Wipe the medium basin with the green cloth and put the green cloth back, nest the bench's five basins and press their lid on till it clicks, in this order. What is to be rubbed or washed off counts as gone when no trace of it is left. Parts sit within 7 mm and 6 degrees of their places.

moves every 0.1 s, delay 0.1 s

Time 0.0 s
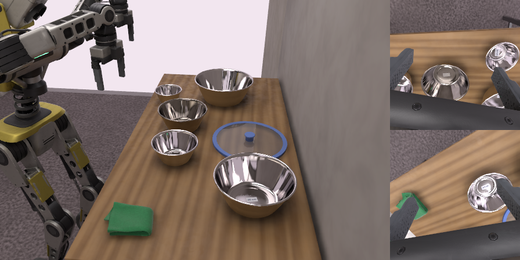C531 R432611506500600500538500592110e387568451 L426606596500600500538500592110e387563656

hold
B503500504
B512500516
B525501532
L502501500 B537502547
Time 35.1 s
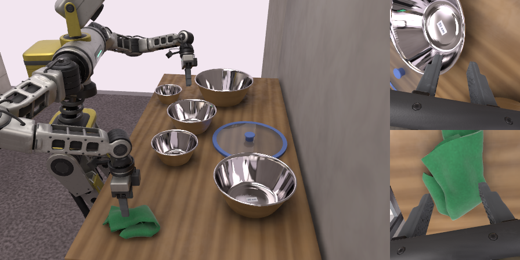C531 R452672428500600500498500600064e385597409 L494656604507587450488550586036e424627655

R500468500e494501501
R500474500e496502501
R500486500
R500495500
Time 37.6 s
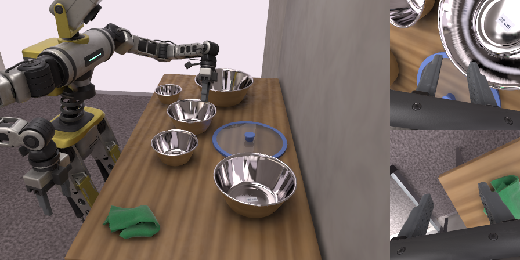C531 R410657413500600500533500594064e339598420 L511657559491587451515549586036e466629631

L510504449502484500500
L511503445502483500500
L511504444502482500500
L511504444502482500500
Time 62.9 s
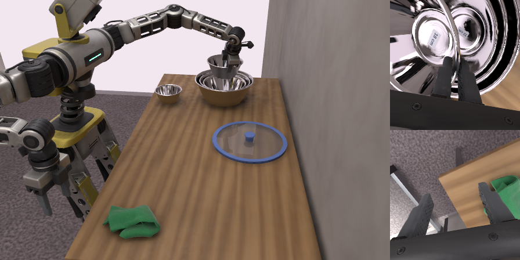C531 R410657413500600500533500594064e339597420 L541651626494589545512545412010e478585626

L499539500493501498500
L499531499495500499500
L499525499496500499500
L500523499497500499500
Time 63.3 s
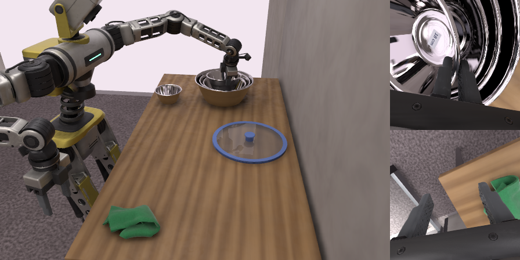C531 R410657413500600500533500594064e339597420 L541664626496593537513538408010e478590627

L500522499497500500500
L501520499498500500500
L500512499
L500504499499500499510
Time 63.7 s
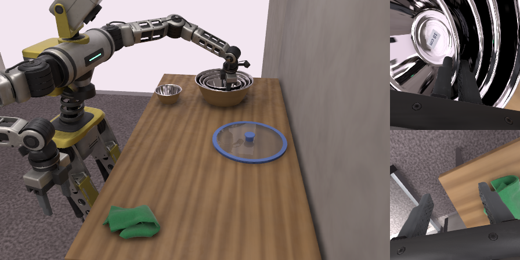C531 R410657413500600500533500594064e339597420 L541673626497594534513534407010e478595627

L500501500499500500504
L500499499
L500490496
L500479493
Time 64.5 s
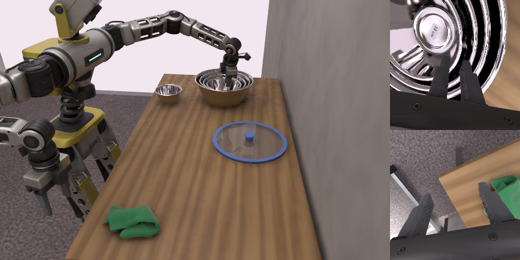C531 R410658413500600500533500594064e339597420 L540661622497595531512531406032e477591628

L457492521487504501500
L455498524486504501500
L454500525486504501500
L454500525486505501500
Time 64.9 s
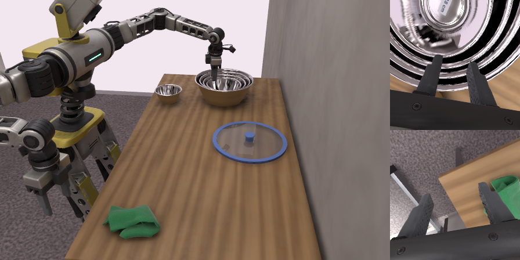C531 R410658413500600500533500594064e339597420 L519658632499599511506511401035e453593651

L455500525486505501500
L455500524486504501500
L455499524486504501500e449525512
Re501502500 L455499525486504501500
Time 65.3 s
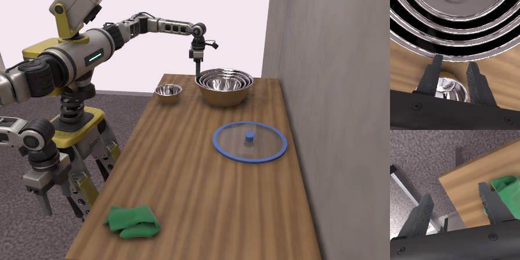C531 R410657413500600500533500594064e339597420 L500658642498600490499490400035e429602659

L455500524486505501500
L454500525487505501500
L455500525487504501500
L457503524487504501500
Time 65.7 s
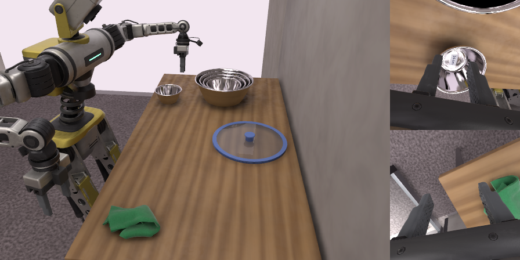C531 R410658413500600500533500594064e339597420 L480657653497596471492471405035e411610659

L465516519489504501500
L476528513492503501500
L488530507
L496525503
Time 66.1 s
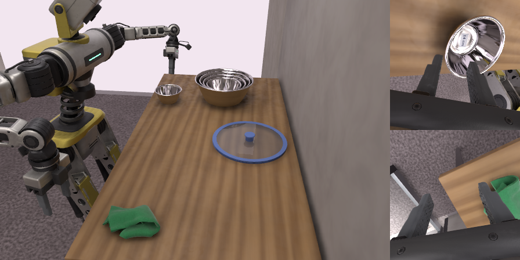C531 R410657413500600500533500594064e339597420 L469665659495591459489459409035e404612658

L499514500
L500505500
hold
hold
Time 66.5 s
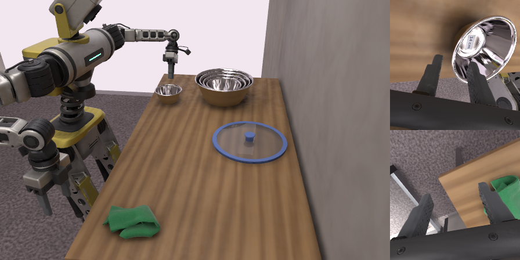C531 R410657413500600500533500594064e339597420 L469671659494591460489459409035e404613658

L500512494
L499524489
L498527488
L499523490
L499513494
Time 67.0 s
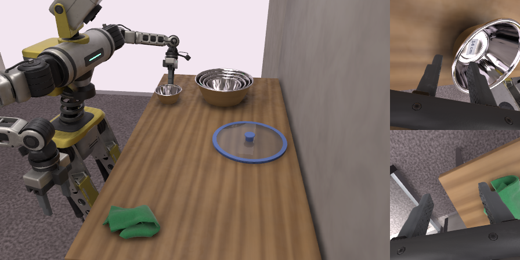C531 R410657413500600500533500594064e339597420 L469678655494591460489459409035e404613658

L500504498
hold
L500500500500500499465
Le498504499
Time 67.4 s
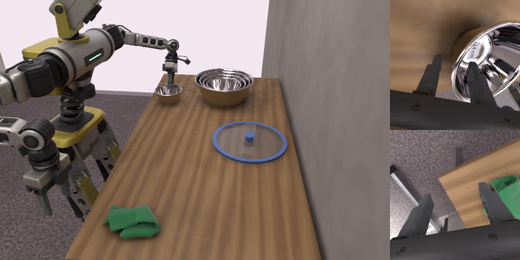C531 R410657413500600500533500594064e339597420 L468682654494591460489459409030e404614658

hold
hold
L500498500
L500485500
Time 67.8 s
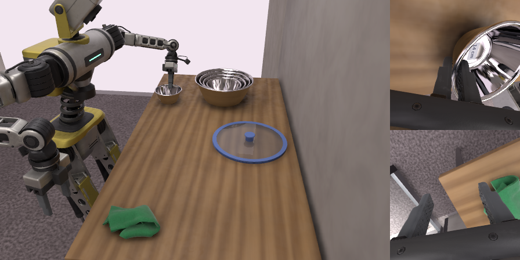C531 R410657413500600500533500594064e339598420 L468682654495591460488460409010e403615657

L500468500
L500454499e496492501
L500447499e497493501
L502444500499499501500e502481504
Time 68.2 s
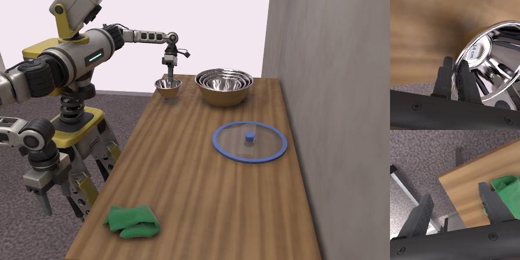C531 R410657413500600500533500594064e339597420 L469667654496592460488460409010e401612658

L507445500499498501500e507471506
L522453500500495501500e520469507
L538465501500492500500e532478506
L550480502499489500500e542488504
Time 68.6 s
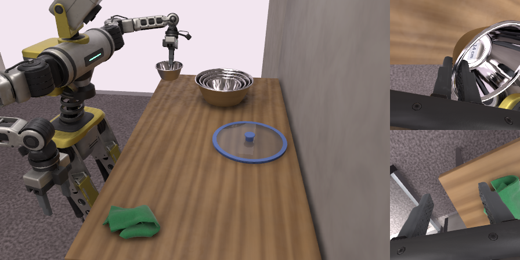C531 R410657413500600500533500594064e339597420 L475646654497592460494460409010e408600660

L556493504500487500500e547494501
L558500504500486500500
L559502504500486499500
L559502504501486499500
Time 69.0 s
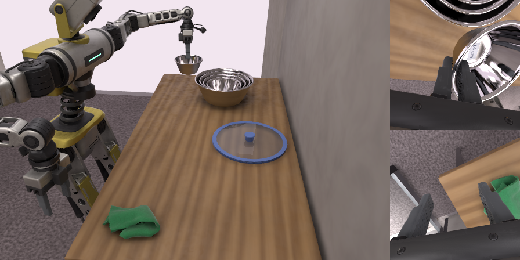C531 R410657413500600500533500594064e339597420 L498642656504591459511459410010e429597660

L558502504501486499500
L556501504501487499500
L552501504501488500500
L541501504501490500500
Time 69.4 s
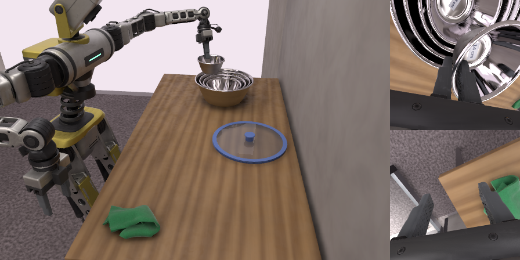C531 R410657413500600500533500594064e339597420 L522643657512591461528459413010e451595652

L528501503501493499500
L514501503
hold
L500500500500500500500
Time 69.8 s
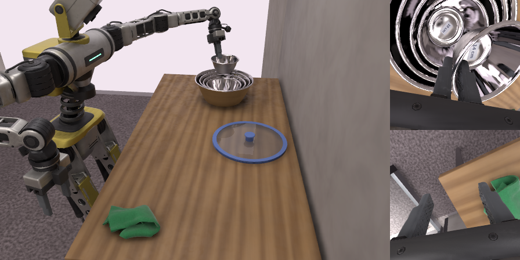C531 R410657413500600500533500594064e339597420 L533643658516591463535459416010e459595647

hold
L500502500
L500514501501500500500
L500528500502500500500
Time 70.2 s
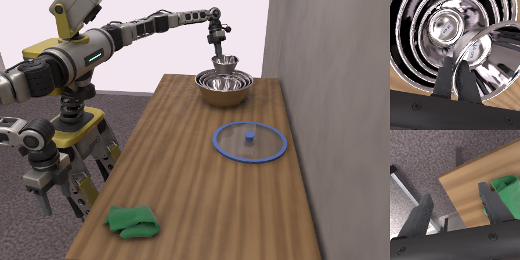C531 R410657413500600500533500594064e339597420 L533646658515592463535460415010e459596647

L500539500503499500500
L500543499503499501500
L499538500503500501500
L499531500503500500500
